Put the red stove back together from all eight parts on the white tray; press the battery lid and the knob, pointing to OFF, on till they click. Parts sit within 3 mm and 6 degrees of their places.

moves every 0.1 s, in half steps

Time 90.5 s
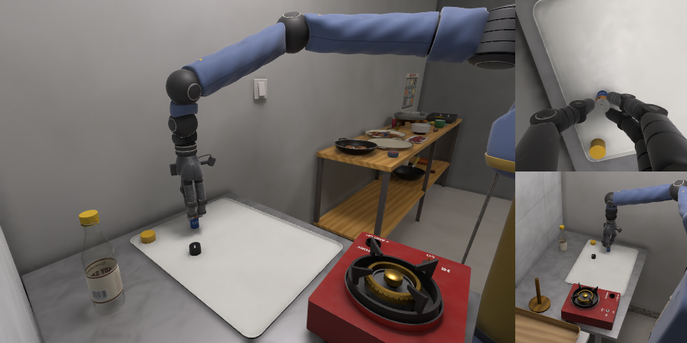C519 R448594434500600500549500413018t500478677i515519678m485519679e530465494

Rt500511497i500496498m500494498
Ri500495498
Ri500494498m500493498
hold
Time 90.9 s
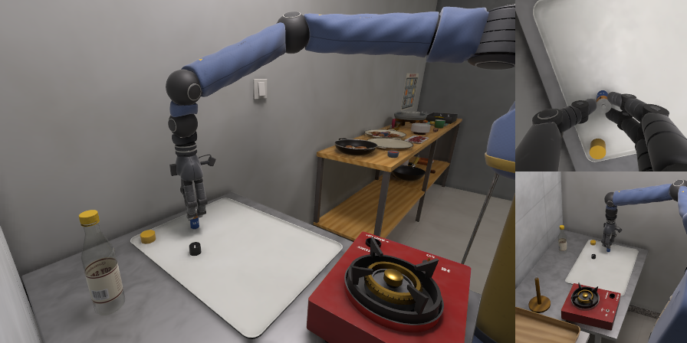C519 R448594434500600500549500413015t500482676i515520678m485519678e530465494

hold
R507486498
R514474493
R539470483
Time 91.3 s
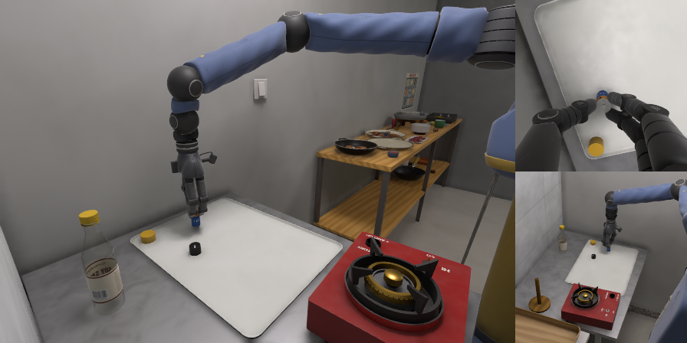C519 R450591433500600500549500413015t500482676i515520678m485518678e531464495

R567470472
R584470463t500508497i500493498m500492497
R593474459t500509496i500492497
R598476457t500511496i500491497m500491496
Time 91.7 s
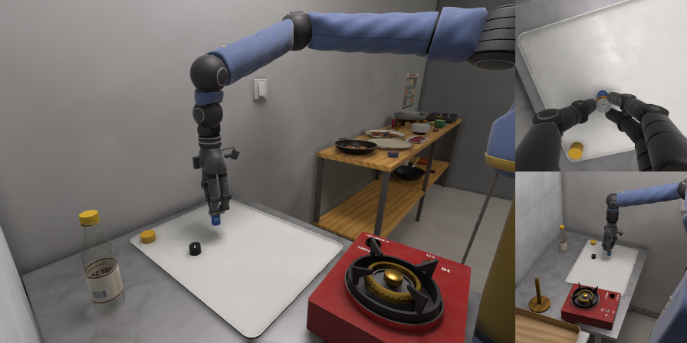C519 R469586425499600500549501413014t500482676i515519678m485518678e534462503

R598476455e507492512
R598478457e506492510
R598478457m500491497e504496507
R598476457e503496505
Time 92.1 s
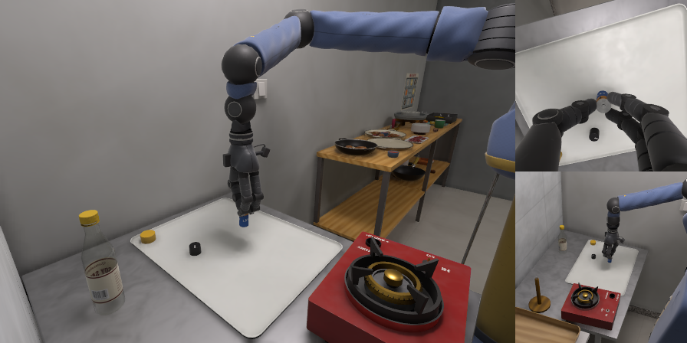C519 R490582415499600500549501413014t500482676i515519678m485518678e537460506

R598476457e501496502
R598478457e498496493
R598478457e495496488
R596478456e492494482
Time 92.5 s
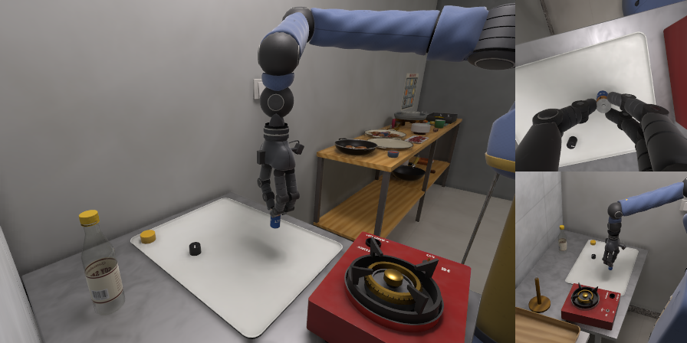C519 R512577406499600500549501413014t500482676i515519678m485518678e536459506

R598478457e491488477
R598478455
R598476455
R598478457
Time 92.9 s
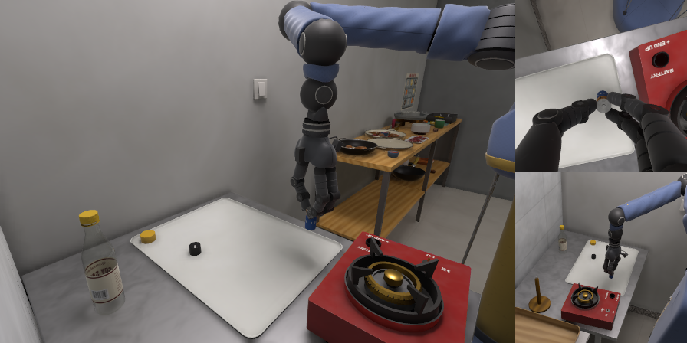C519 R533573396499600500549500413014t500482676i515519678m485518678e534456499

R598478457e484486457
R598478455e482482448
R596480456e484468434
R586486462e489454431
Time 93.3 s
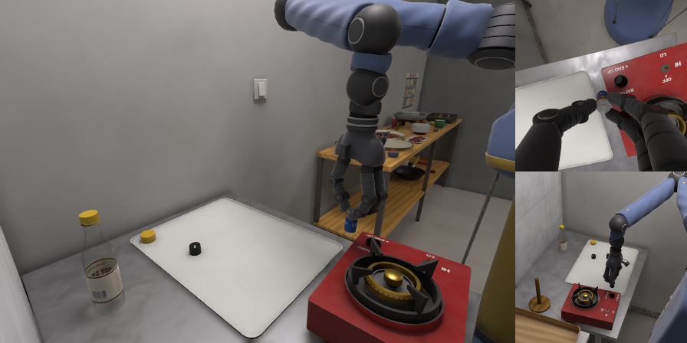C519 R554569387499600500549500413014t500482676i515519678m485518678e530450486

R570490468e491470444
R551494478e495488464
R533498486e497498481
R518500492500500500500e496506491
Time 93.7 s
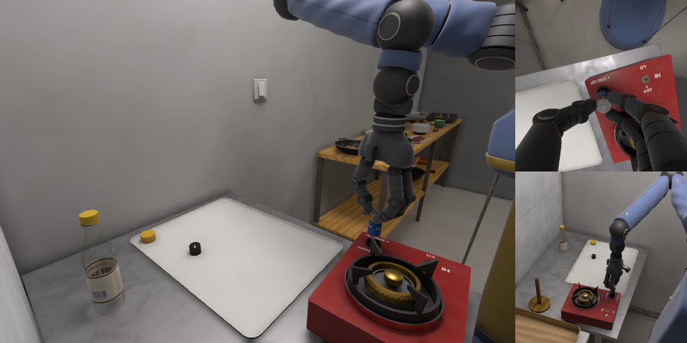C519 R564569382500600500549500413014t500482676i515519678m485518678e528444476

R510500494
hold
hold
hold
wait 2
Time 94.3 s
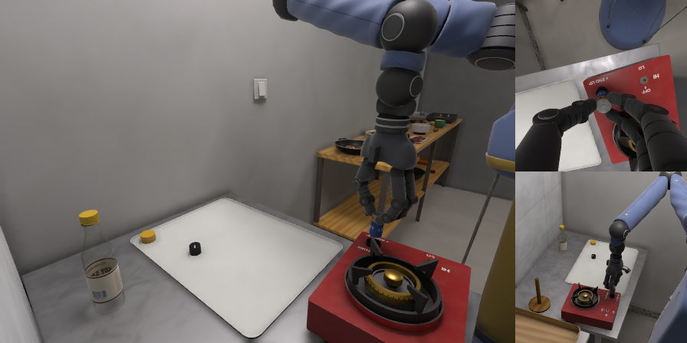C519 R564569382500600500549500413014t500482676i515519678m485518678e527445474

R502498500
hold
R502498499
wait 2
R502508500
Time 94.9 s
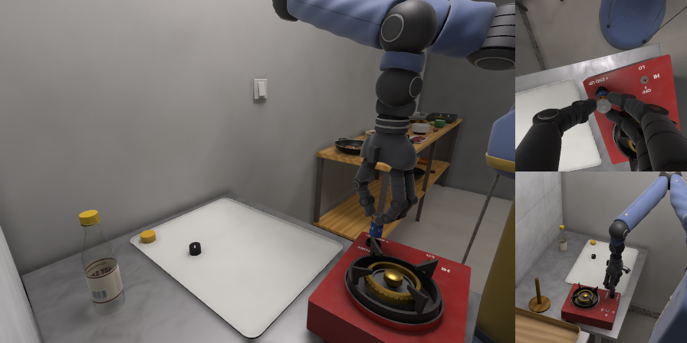C519 R564570382500600500549500413014t500482676i515519678m485518678e527445474

R502520500
R502522500
R502520500
R502520500
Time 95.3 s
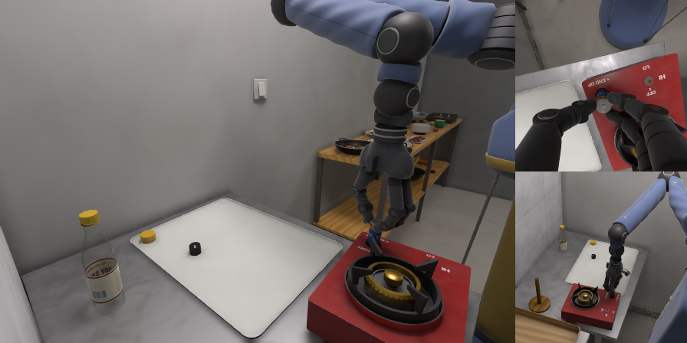C519 R564574382500600500549500413014t500482676i515519678m485518678e526449473

R502520499
R502520499
R502522500e497516503
R502520500e498514501
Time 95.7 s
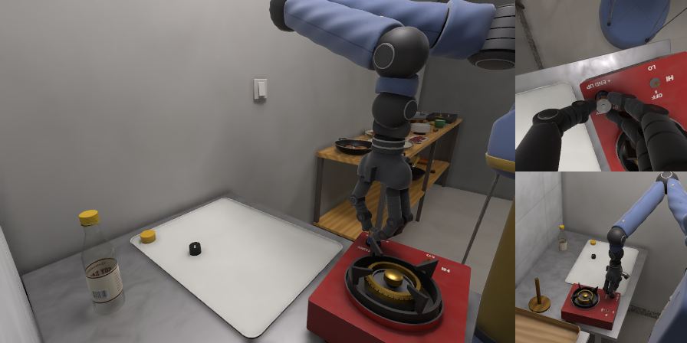C519 R564580382500600500549500413014t500482676i515519678m485518678e525452472

R502518499e497516503
R502516500e499516506
R504512501e499512510
hold
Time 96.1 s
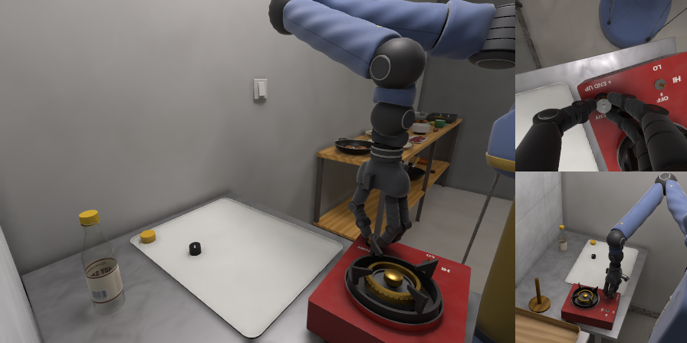C519 R564584382500600500549500413014t500482676i515519678m485518678e524454471

R502500500
hold
hold
Rt500505498i500495498m500495498
R502496500t500501500i500499500m500499500
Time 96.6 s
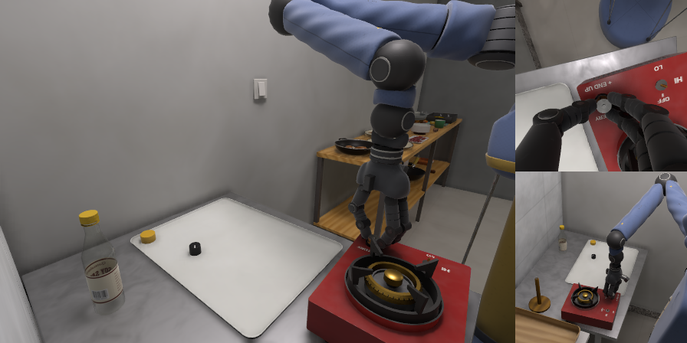C519 R564585382500600500549500413014t500482676i515519678m485519678e524455471

R502494500t500498500i500502500m500502500
R502490499t500497500i500503500m500503500
R502482499t500496500i500504500m500504500
R498472500t500501500i500499500m500499500
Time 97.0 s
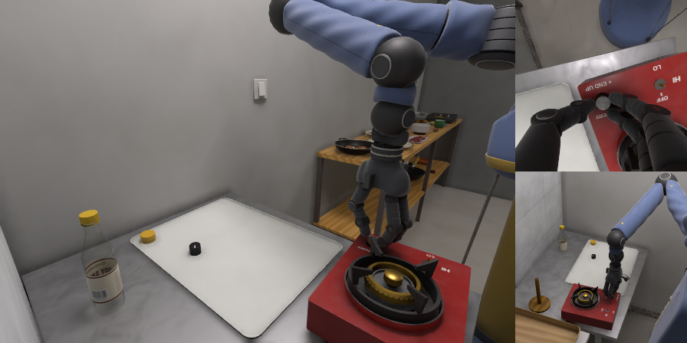C519 R564584382500600500549500413019t500480676i515522678m485521678e525454472

R474466506500502500500t500492500i500507500m500507500
R445466513500504500500t500485500i500513500m500513500
R423480520500510500500i500512500e517494562
R407494524500514500500e517504556
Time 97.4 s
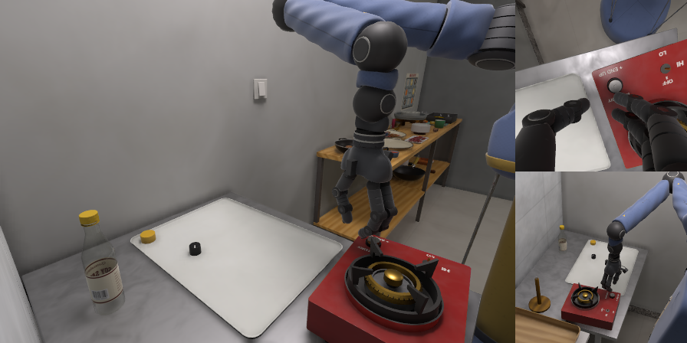C519 R555577384500600500547500412038t500469676i515530678m485529679e528451481

R401502524500520500500e515512553
R401508524500526500500e513516545
R401508524501528502500e510516535
R401510524501530502500e507514522
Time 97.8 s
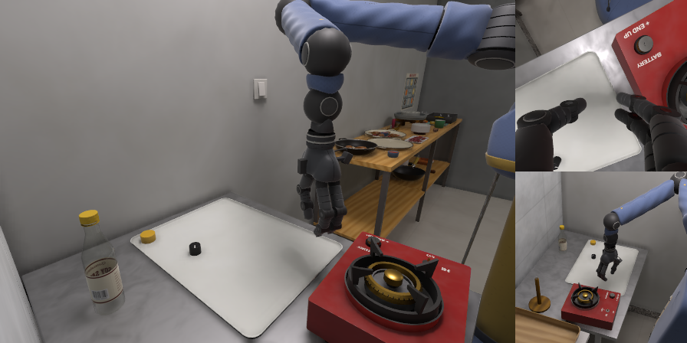C519 R529579391501600500529500404049t500464676i515535678m485535679e531453491

R403510525501530502500
R401510524500532502500
R401510524499532504500
R401512524501530504500e498510500
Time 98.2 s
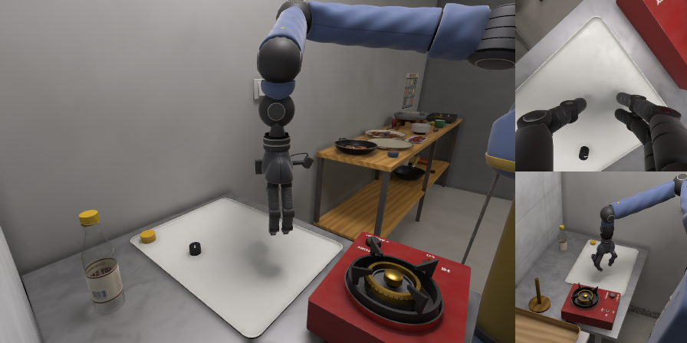C519 R510581396501600500508500400049t500464676i515535678m485535679e531456494

R401512523501530502500e494508490
R401510523501530502500e493512488
R401510523500530502500e492512483
R401510524500532502500
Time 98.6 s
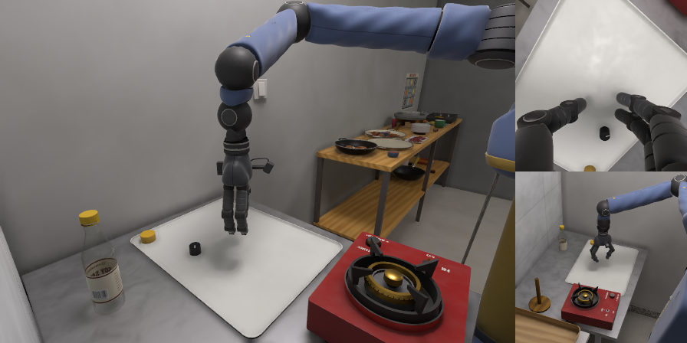C519 R484585402501600500482500402049t500464676i515535678m485535679e530458491

R403508525501532502500
R401510523501530504500
R400510522501530504500
R401510524501530502500
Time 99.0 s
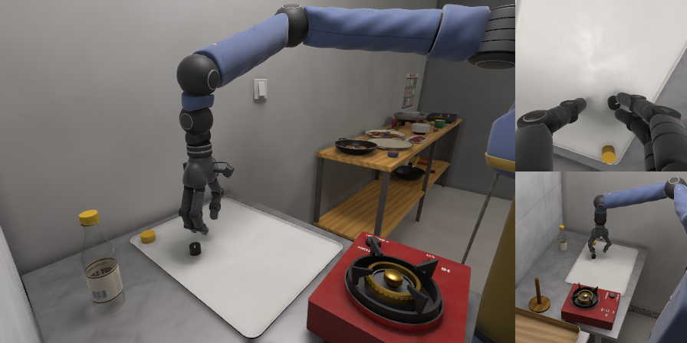C519 R461588408501600500459500409049t500463676i515535678m485535679e527462485

R403508523501530502500e481518444
R401510523501530504500
R400510522501524504500
R403512523500518502500
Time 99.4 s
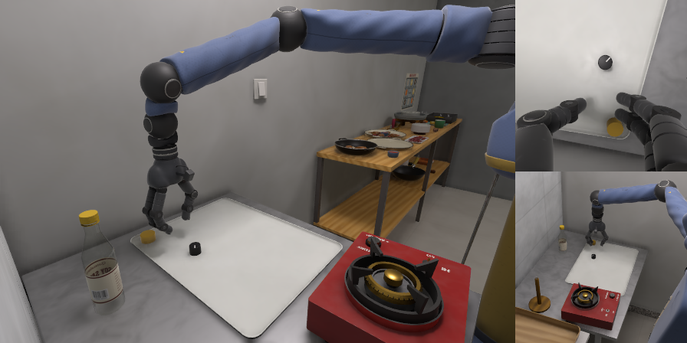C519 R438591414501600500440501420049t500463676i515535678m485535679e523466472

R417512518500512502500
R433512514501508504500
R452510509
R472506505
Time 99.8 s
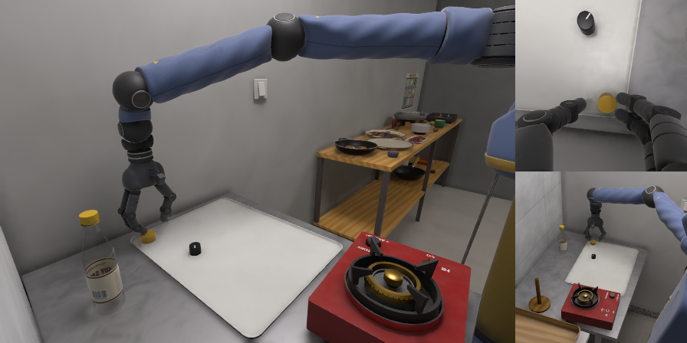C519 R422594418501600499435500424049t500464676i515535678m485535679e520473458

R487506501501500502500
R496502499
R502500499
hold
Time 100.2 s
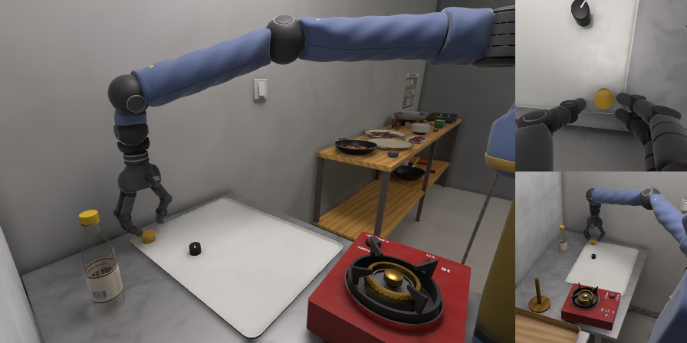C519 R420596418500600500435500424049t500463676i515535678m485535679e520475455

hold
hold
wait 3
R506494500
hold
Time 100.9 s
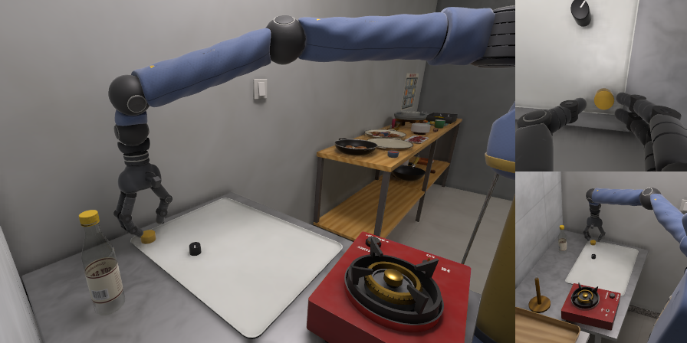C519 R420596418500600500435500424049t500463676i515535678m485535679e520475455

R504496501
hold
R502498499
R504506499
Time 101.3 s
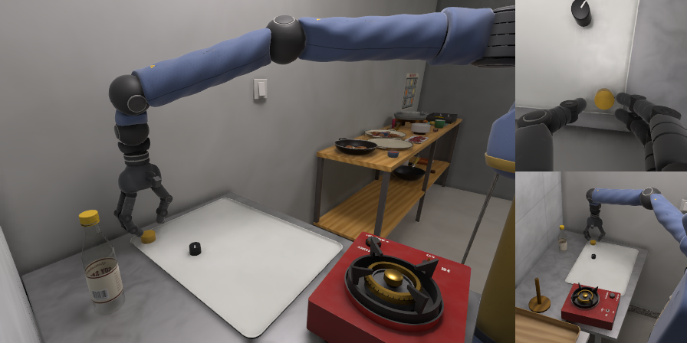C519 R420596418500600500435500424049t500463676i515535678m485535679e520475455

R504516499
R504522501
R504520501t500504501i500496500m500496500
R502512500t500503499i500497499m500496499e500516475
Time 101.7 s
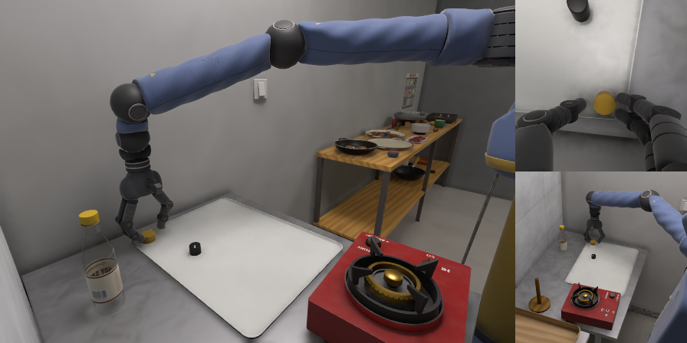C519 R420601418500600500435500424048t500464677i515535678m485535679e520478454

R504506499t500510498i500491498m500491498e497516479
R504502499t500503499i500497499m500497499e497518481
R504502501t500508499i500494499m500494499
Rt500497501i500502501m500502501
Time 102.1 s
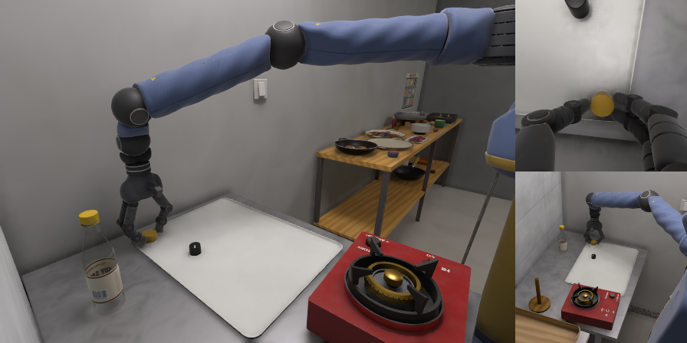C519 R420602418500600500435500424035t500471675i515529677m485529677e520478453

hold
Rt500502500i500499500m500499500
Rt500514496i500490497m500489497
Rt500525491i500482494m500481494
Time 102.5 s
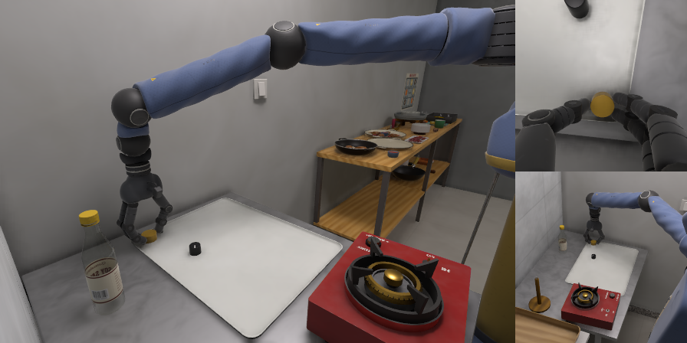C519 R420603418500600500435500424036t500470676i515529678m485529678e520478453

Rt500500501i500500501m500500501
Rt500508498i500493499m500493499
Rt500518493i500485496m500485495
Rt500526489i500480493m500479492
